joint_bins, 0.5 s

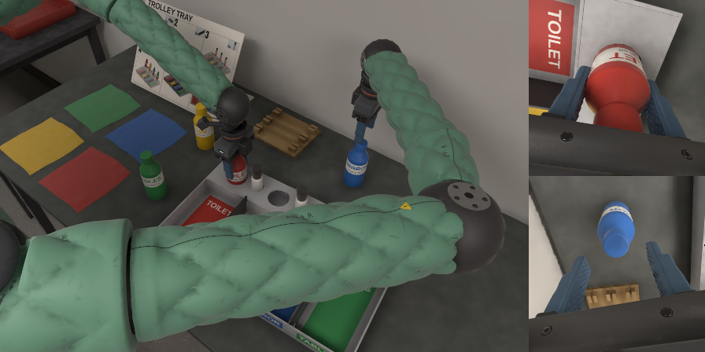R joints 82 41 -92 81 85 -82 -55, 909 -283 197, 0 0 -100, -100 -9 0, 60. L joints 92 20 -119 104 84 -62 0, 681 -41 91, 0 -1 -100, 100 9 0, 55. Torso joints 795. Base. Camera 121 -577 922, 52 41 -75, 62 -79 0

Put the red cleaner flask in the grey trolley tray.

128 128 128 128 128 128 128 140 127 128 128 127 128 129 128 185 128 128 128 128
